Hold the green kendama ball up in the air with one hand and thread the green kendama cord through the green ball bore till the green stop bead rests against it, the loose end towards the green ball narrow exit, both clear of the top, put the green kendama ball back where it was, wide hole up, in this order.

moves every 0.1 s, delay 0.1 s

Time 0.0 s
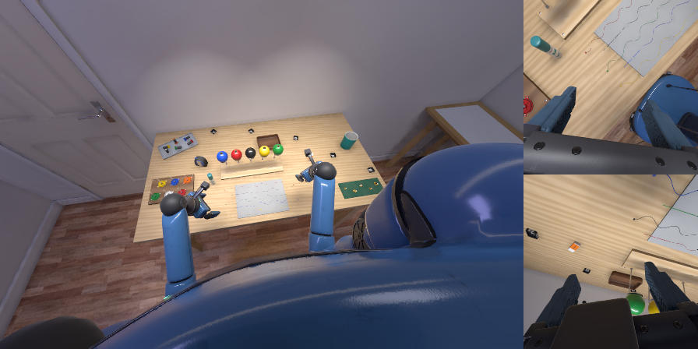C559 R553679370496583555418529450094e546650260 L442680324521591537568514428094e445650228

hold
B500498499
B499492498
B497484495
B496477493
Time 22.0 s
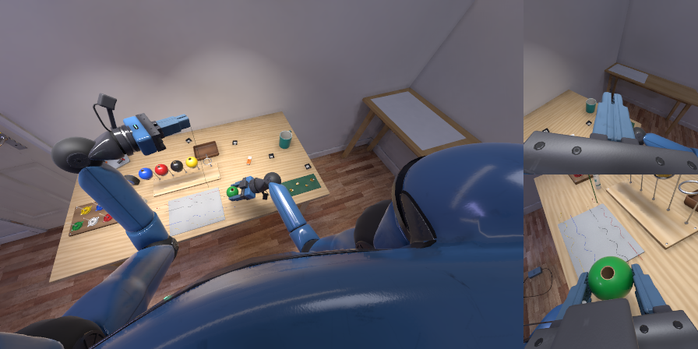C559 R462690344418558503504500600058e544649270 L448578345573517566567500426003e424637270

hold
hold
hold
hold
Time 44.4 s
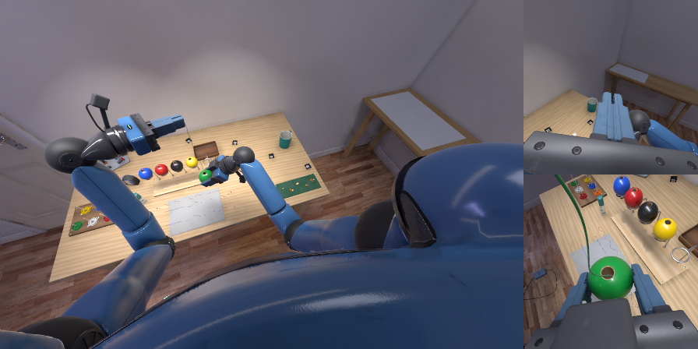C559 R439655345425566503504500600058e530646285 L445578344573517566567500426003e422636270

hold
hold
hold
hold
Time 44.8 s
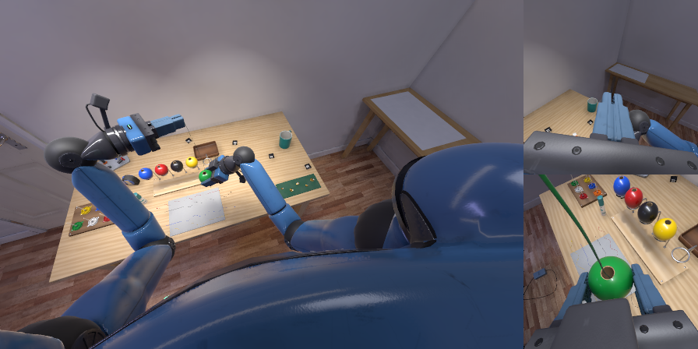C559 R439655345425566503504500600058e530646285 L445578344573517566567500426003e422636270

hold
hold
hold
hold
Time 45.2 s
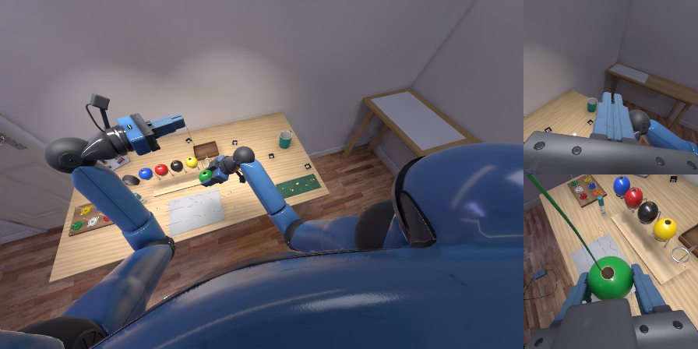C559 R439655345425566503504500600058e530646285 L445578344573517566567500426003e422636270

hold
hold
hold
hold
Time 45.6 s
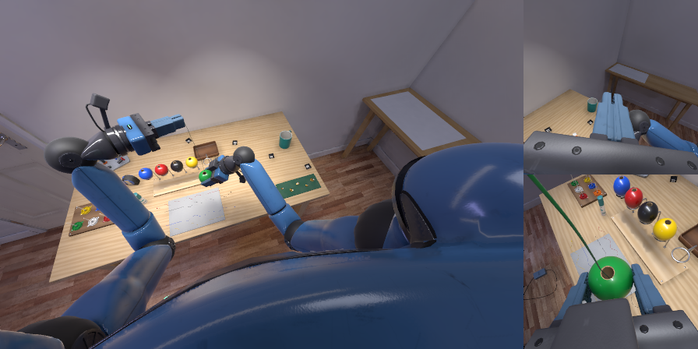C559 R439655345425566503504500600058e530646285 L445578344573517566567500426003e422636270

hold
hold
hold
hold
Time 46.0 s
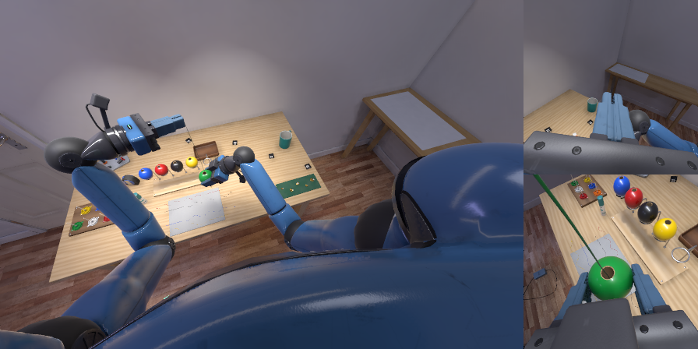C559 R439655345425566503504500600058e530646285 L445578344573517566567500426003e422636270

hold
hold
R501494500
R501487500
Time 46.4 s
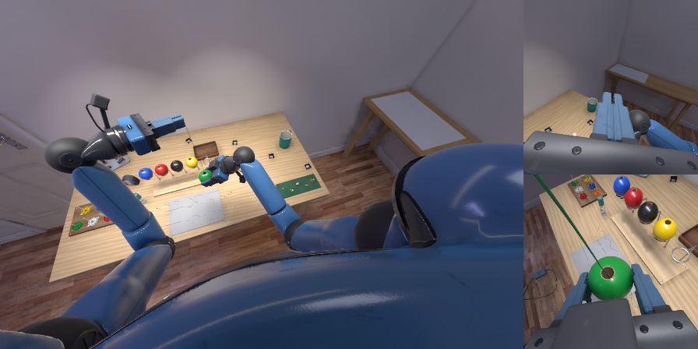C559 R439655345425566503504500600058e530646285 L445578344573517566567500426003e422636270

R501480500
R502476499500500501500
R502473499
R501471500500500501500
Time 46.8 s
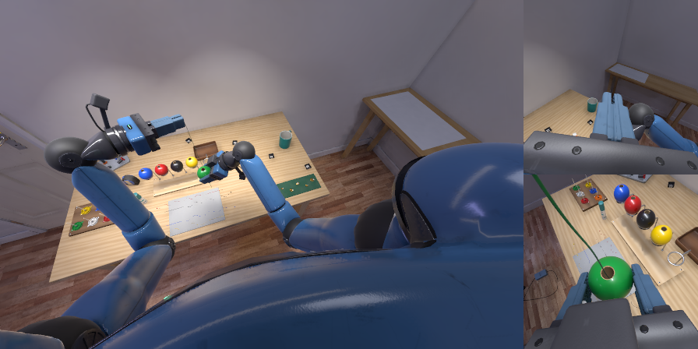C559 R440647345425566503504500600058e528645287 L445578344573517566567500426003e422636270

R501470500
R502470500500500501500
R502470500
R502470499500499501500
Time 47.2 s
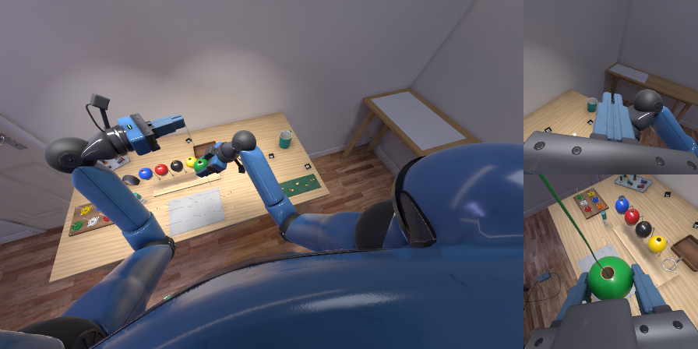C559 R440634345424565504504499600058e525643291 L445578344573517566567500426003e422636270

R502470499500499502500
R502470500
R502470500
R501470499500500501500
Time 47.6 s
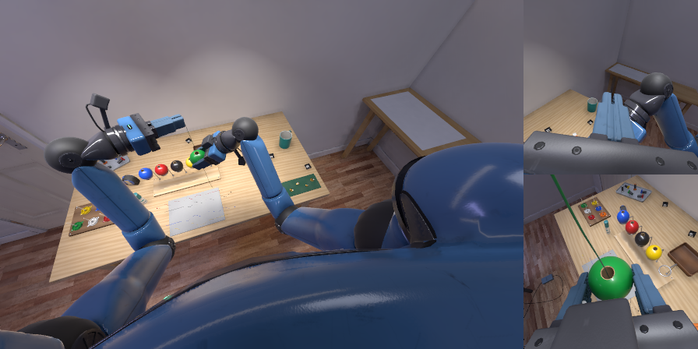C559 R441619345422563503504500600058e520638299 L445578344573517566567500426003e422636270

R501470499
R502470500500500501500
R502470500500500502500
R501472499
